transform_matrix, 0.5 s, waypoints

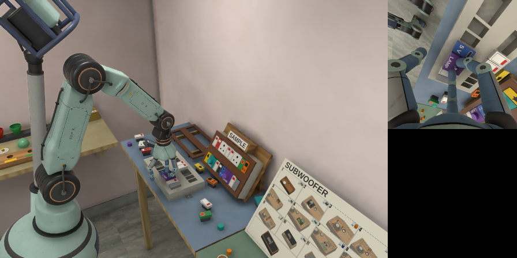R 356 83 873, 1 0 -100, 99 12 1, 48, tips 0 -62 146, 15 9 147, -15 8 146. Base. Camera 60 -991 1735, 31 80 -51, 93 -38 -2
matrix: -0.117 0.993 0.009 0.356 0.993 0.117 0.004 0.083 0.003 0.009 -1.000 0.873; gripper: 0.048; thumb: 0.000 -0.062 0.146; index: 0.015 0.009 0.147; middle: -0.015 0.008 0.146
base: 0.000 0.000 0.000

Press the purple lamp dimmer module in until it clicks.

matrix: -0.116 0.993 0.007 0.356 0.993 0.116 0.004 0.082 0.003 0.007 -1.000 0.847; gripper: 0.052; index: 0.014 0.012 0.148; middle: -0.015 0.014 0.148
